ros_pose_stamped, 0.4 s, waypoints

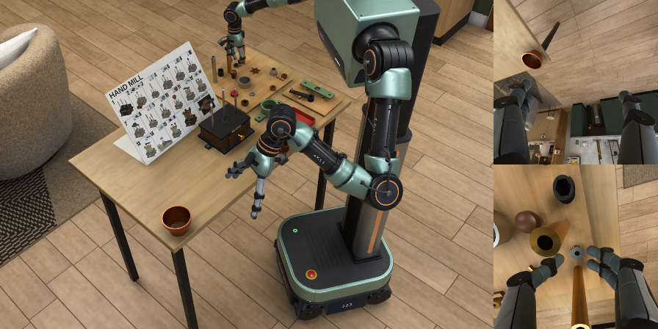R 279 -675 48, 0 0 -100, 39 -92 0, 33, tips 0 -26 146, 12 24 146, -12 24 146. L 469 332 351, 44 8 -89, -18 98 0, 126, tips 0 75 145, 12 -74 147, -12 -74 147. Base. Camera 637 1185 1382, -14 -67 -73, -97 23 -2
right_pose: {position: {x: 0.2789, y: -0.6755, z: 0.0479}, orientation: {x: -0.980, y: -0.200, z: 0.001, w: 0.001}}
right_gripper: {position: 0.0334}
right_thumb: {thumb_x: 0.0000, thumb_y: -0.0261, thumb_z: 0.1456}
right_index: {index_x: 0.0115, index_y: 0.0245, index_z: 0.1464}
right_middle: {middle_x: -0.0115, middle_y: 0.0244, middle_z: 0.1464}
left_pose: {position: {x: 0.4687, y: 0.3319, z: 0.3513}, orientation: {x: -0.086, y: 0.969, z: 0.023, w: 0.230}}
left_gripper: {position: 0.1261}
left_thumb: {thumb_x: 0.0000, thumb_y: 0.0751, thumb_z: 0.1454}
left_index: {index_x: 0.0115, index_y: -0.0741, index_z: 0.1465}
left_middle: {middle_x: -0.0115, middle_y: -0.0741, middle_z: 0.1465}
base: {forward: 0.0000, left: 0.0000, turn_left: 0.000}

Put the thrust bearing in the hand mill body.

right_pose: {position: {x: 0.2793, y: -0.6753, z: 0.0298}, orientation: {x: -0.984, y: -0.181, z: -0.001, w: -0.002}}
right_gripper: {position: 0.0341}
right_thumb: {thumb_x: 0.0000, thumb_y: -0.0265, thumb_z: 0.1459}
right_index: {index_x: 0.0115, index_y: 0.0248, index_z: 0.1465}
right_middle: {middle_x: -0.0115, middle_y: 0.0247, middle_z: 0.1465}
left_pose: {position: {x: 0.4688, y: 0.3320, z: 0.3512}, orientation: {x: -0.086, y: 0.969, z: 0.022, w: 0.231}}
base: {forward: 0.0001, left: 0.0001, turn_left: 0.000}
